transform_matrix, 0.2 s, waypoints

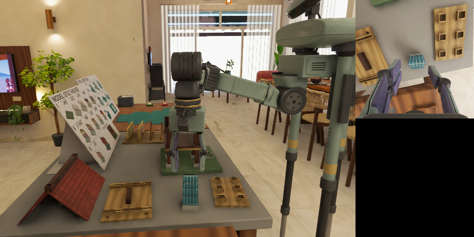R 674 387 112, 0 -1 -100, -97 25 0, 56. Base. Camera 742 996 384, -7 -97 -24, -100 7 -2
matrix: -0.246 -0.969 -0.005 0.674 -0.969 0.246 -0.009 0.387 0.010 0.003 -1.000 0.112; gripper: 0.056
base: 0.000 0.000 0.000

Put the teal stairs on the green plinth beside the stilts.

matrix: -0.144 -0.990 0.001 0.670 -0.990 0.144 -0.002 0.403 0.002 -0.001 -1.000 0.101
